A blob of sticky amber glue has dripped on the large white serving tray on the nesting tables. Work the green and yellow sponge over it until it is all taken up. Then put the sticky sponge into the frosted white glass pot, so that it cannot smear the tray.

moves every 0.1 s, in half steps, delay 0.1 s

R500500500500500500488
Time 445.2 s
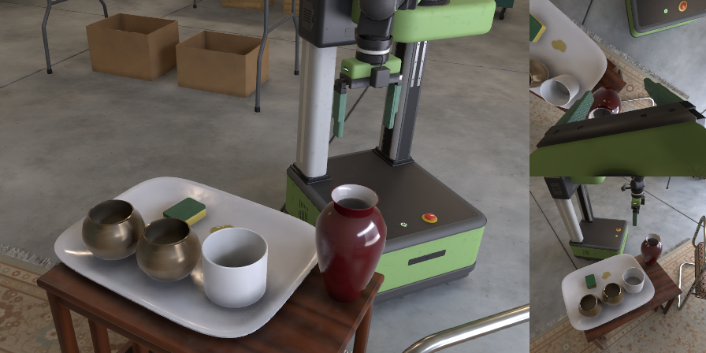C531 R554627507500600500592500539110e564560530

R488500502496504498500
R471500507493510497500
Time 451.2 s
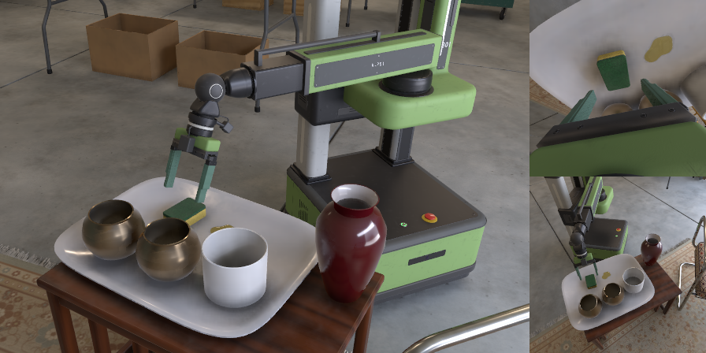C531 R453686534475591468579500438098e492624568

hold
hold
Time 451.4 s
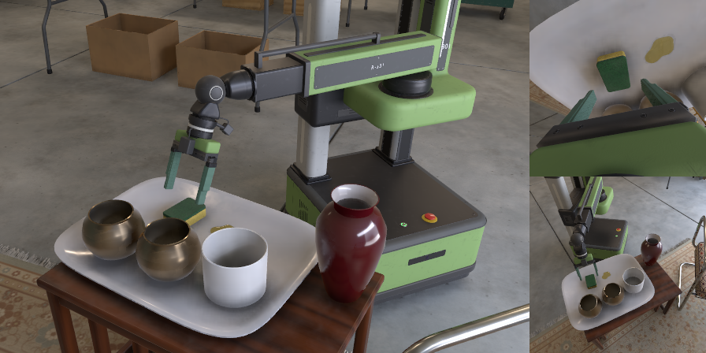C531 R453687534475591468579500438098e492626568

R500502500
R500514500e501512498
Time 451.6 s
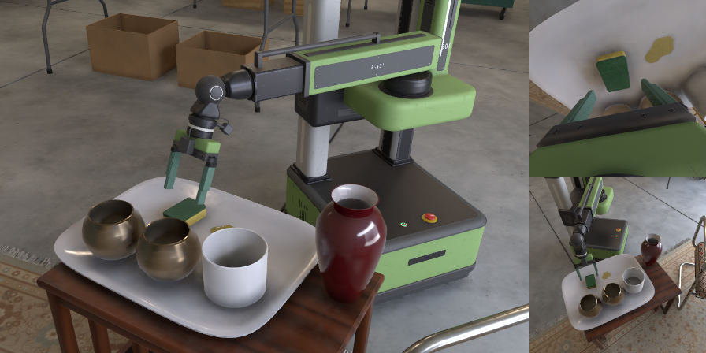C531 R453687534475591468579500438098e492625568

R500530500e501530498
R500548500e499544497
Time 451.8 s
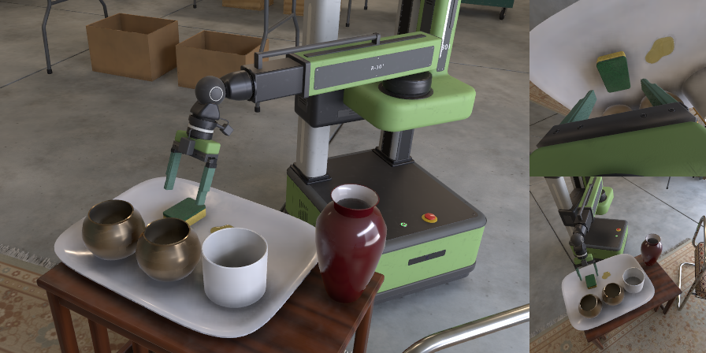C531 R453688534475591468579500438098e492626568

R500560500e498554495
R500564500e498556495
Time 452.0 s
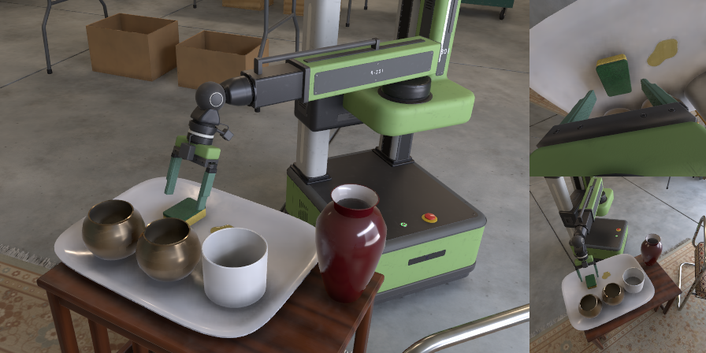C531 R453692534475591468579500438098e492629568

R500558500e500556500
R500542500e504544502
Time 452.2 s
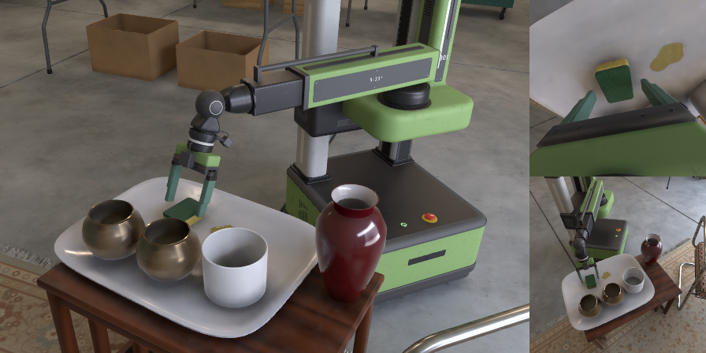C531 R453697534475592468579500438098e492635567

hold
hold
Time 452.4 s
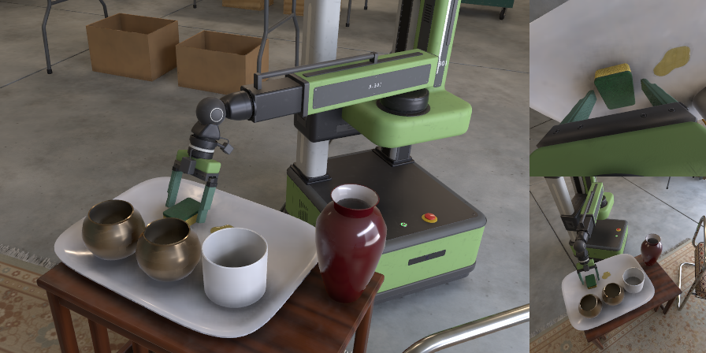C531 R453701534475591468579500438098e492639568

hold
R498500499500500500482
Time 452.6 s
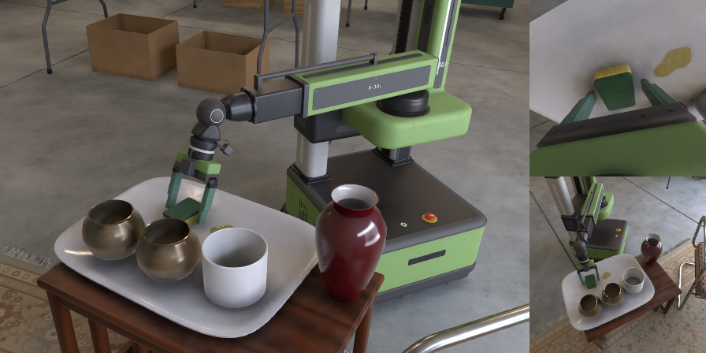C531 R453701534475591468579500438098e492640568

R496500500500500500460
R496500500500500500460
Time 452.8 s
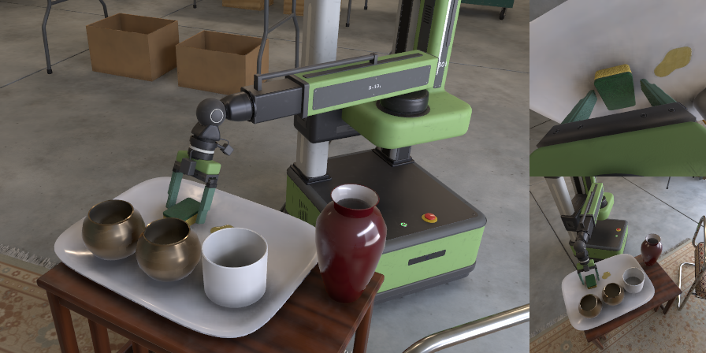C531 R453701534475591468579500438088e492640568

R498500499500500500461
hold
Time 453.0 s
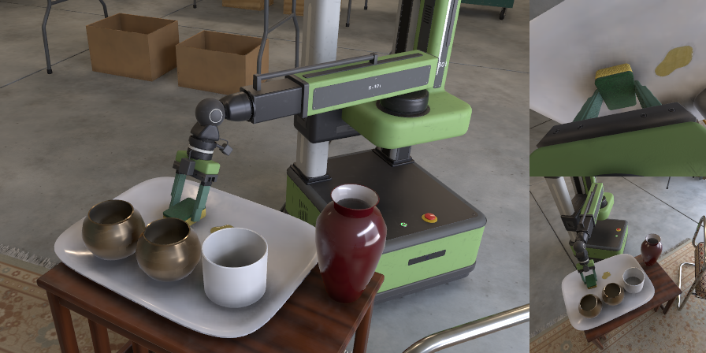C531 R453701534475591468579500438060e491640568

hold
R500500500500500500494
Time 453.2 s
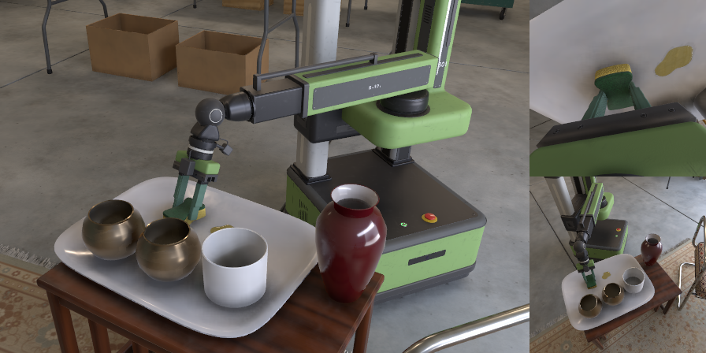C531 R453701534475591468579500438045e491640568

hold
hold
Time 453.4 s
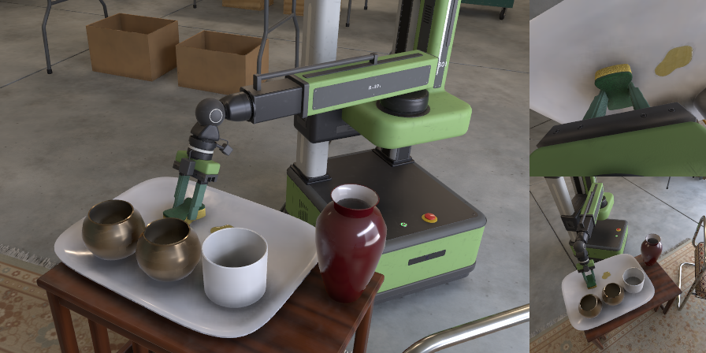C531 R453701534475591468579500438043e491640568

hold
R503494497494498504500
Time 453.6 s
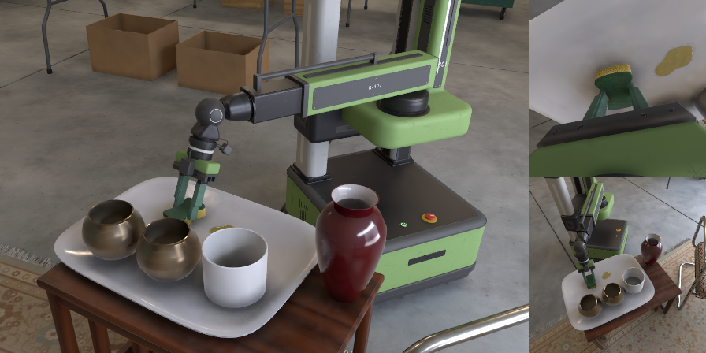C531 R453701534475591468579500438043e491640568

R510486491490498509496
R535478478484496513509
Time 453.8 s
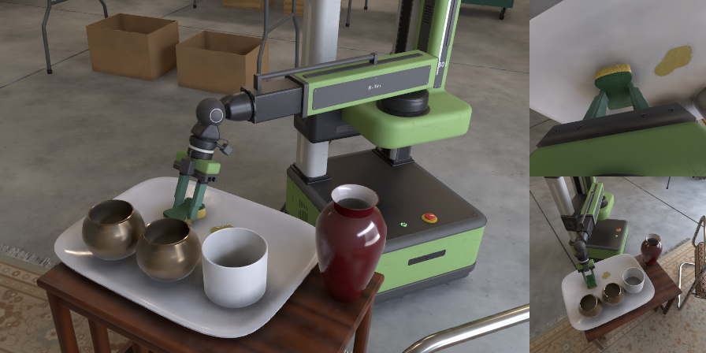C531 R453701533474590466579500439042e492640568

R558476466484494513500
R551482472488494508500
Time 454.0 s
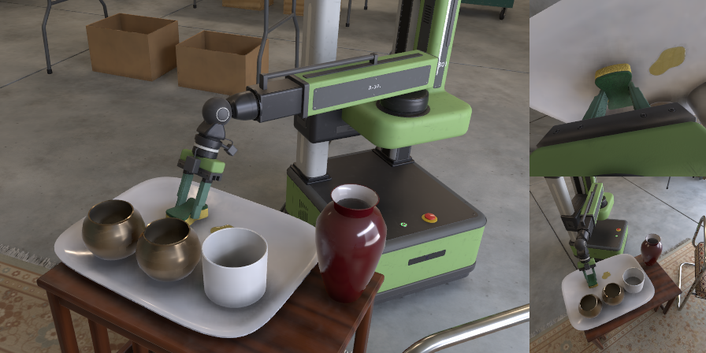C531 R456699531471588462580500440044e495640570

R528490486494496504500
R509496495497498501496
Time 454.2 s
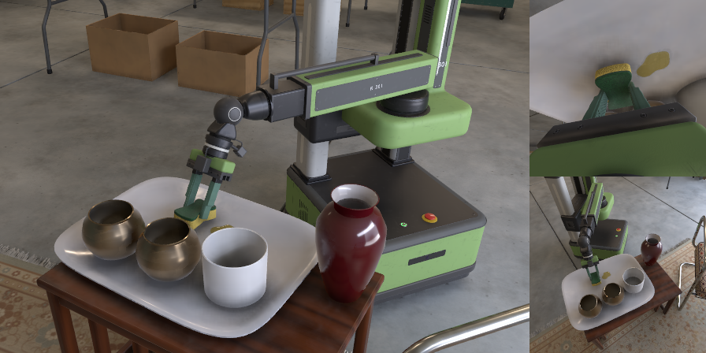C531 R461697529469586458581500441044e502640570

hold
hold
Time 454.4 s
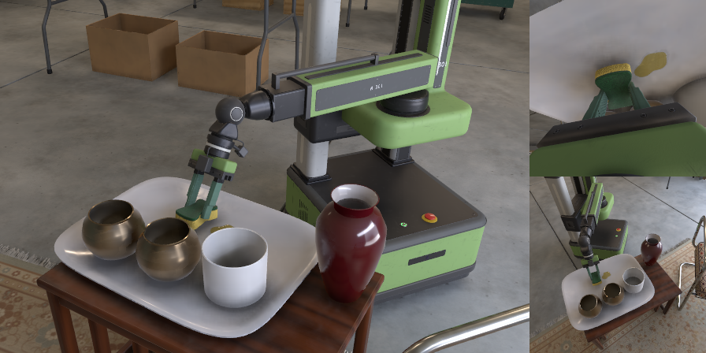C531 R461697529469585457581500441044e503640570

R517500492500498500500
R535500485500496500500
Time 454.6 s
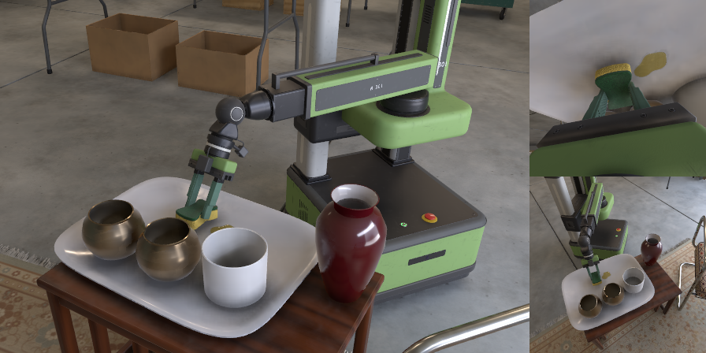C531 R461697529469585457581500441044e503640570

R559500473500494500500
R573500466500492500500
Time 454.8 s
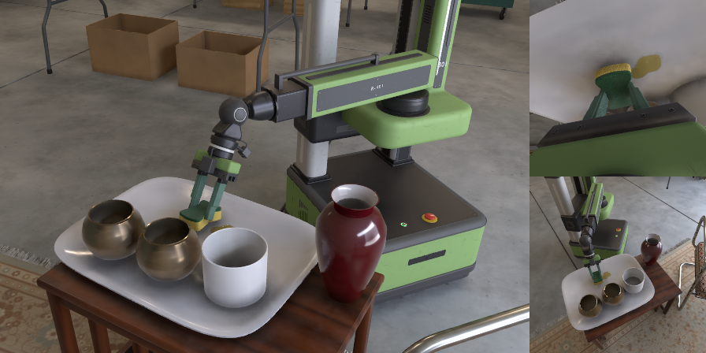C531 R465697527470585457582500443043e505640570

R579500462500490500500
R575500462500490500496
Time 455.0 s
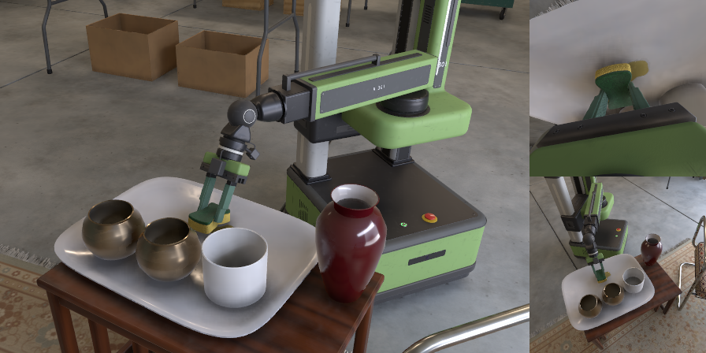C531 R471697524471585456583500444043e510640568

R561500470500492500508
R546500478500494500500
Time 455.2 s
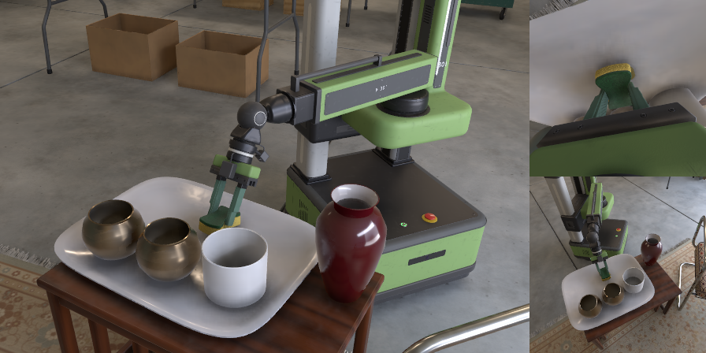C531 R478697521472585456585500447042e515640566

R527500488
hold
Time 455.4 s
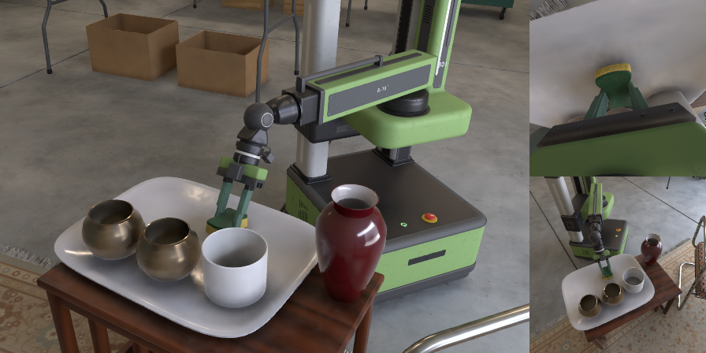C531 R482697519473585455586500448042e519640565

hold
hold
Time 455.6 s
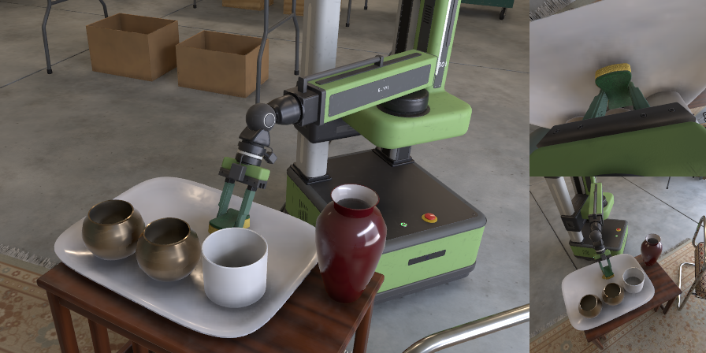C531 R482697519473585455586500449043e520640564

R500508500506500496500
R500516500512500492500
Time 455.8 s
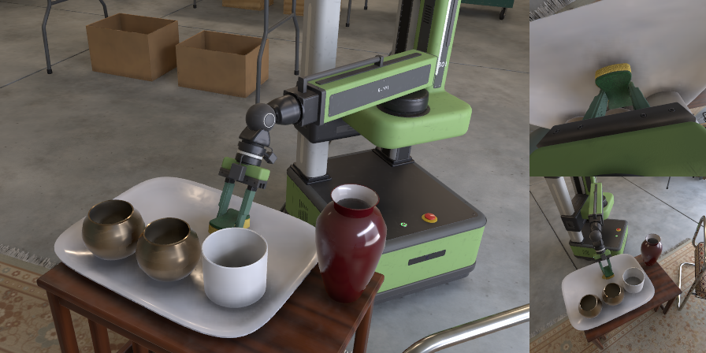C531 R482697519473585455586500449044e520640564

R500518500514500493500
R500512500
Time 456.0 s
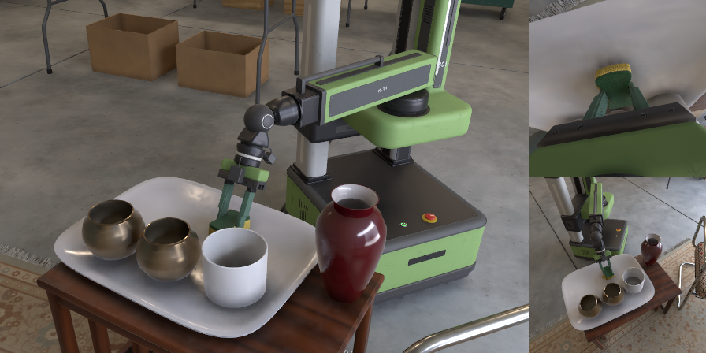C531 R482699519475587459586500449044e519640563

R500506500506500496500
R500506500
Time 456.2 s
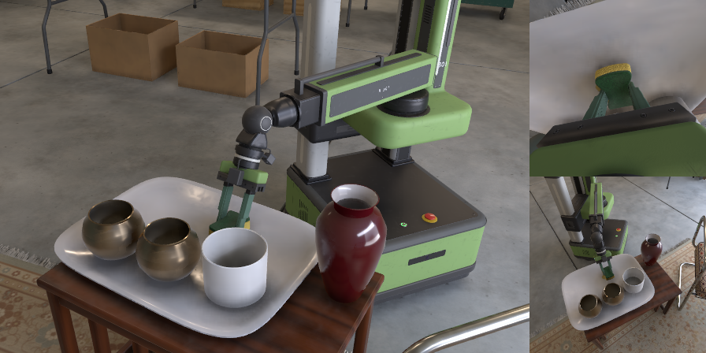C531 R482700519476589461586501449044e518640561

R500504500503500497500
R500504500503500497500
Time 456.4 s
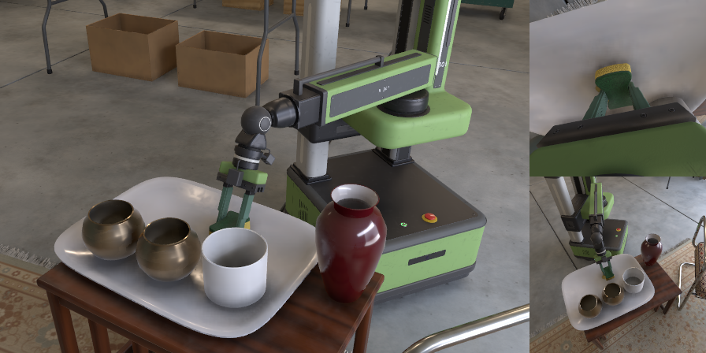C531 R482700519477589462586500449044e517640560

hold
R500504500503500499500
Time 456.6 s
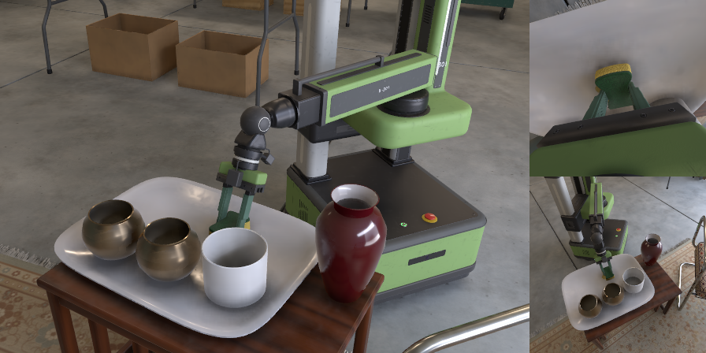C531 R482700519478590463586500449044e517640560

R500504500503500499500
R501504498505500498500
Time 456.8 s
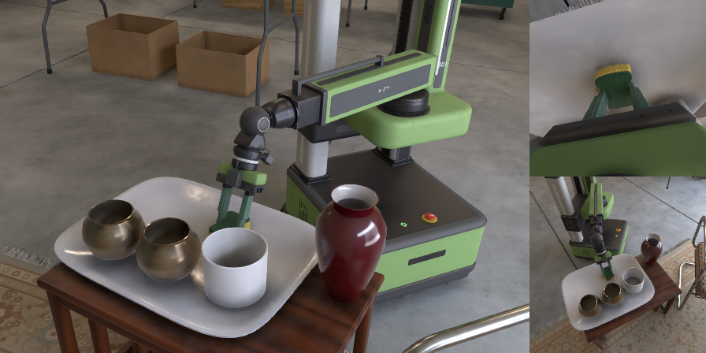C531 R482701519478590463586500449044e516640559

R499506497506500496500
R498506495506500496500
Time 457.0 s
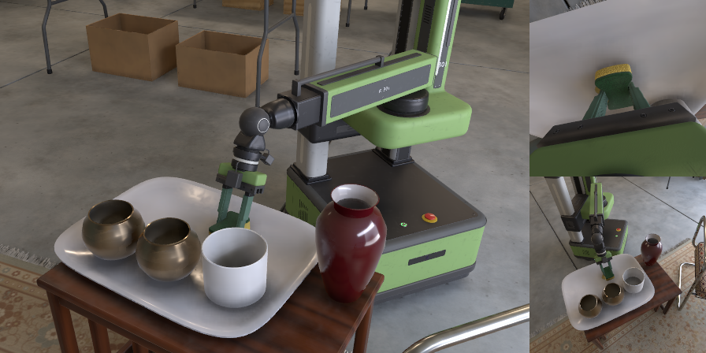C531 R482701519479591464586500449044e516640559

R495508487506500496500
R493506482
